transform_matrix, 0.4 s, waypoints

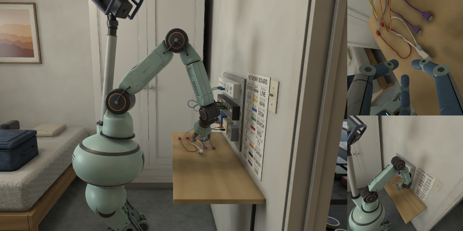R 382 13 909, 9 69 -72, -8 -71 -70, 29, tips 0 -23 147, 20 11 147, -20 11 147. Base. Camera -144 -1226 1344, 29 93 -23, 96 -30 1
matrix: 0.993 -0.084 0.086 0.382 -0.120 -0.713 0.691 0.013 0.004 -0.696 -0.718 0.909; gripper: 0.029; thumb: 0.000 -0.023 0.147; index: 0.020 0.011 0.147; middle: -0.020 0.011 0.147
base: 0.000 0.000 0.000

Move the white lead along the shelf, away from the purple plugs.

matrix: 0.993 -0.084 0.088 0.409 -0.122 -0.714 0.689 0.004 0.005 -0.695 -0.719 0.863; gripper: 0.028; thumb: 0.000 -0.022 0.147; index: 0.019 0.011 0.146; middle: -0.019 0.011 0.147
base: 0.000 0.000 -0.001
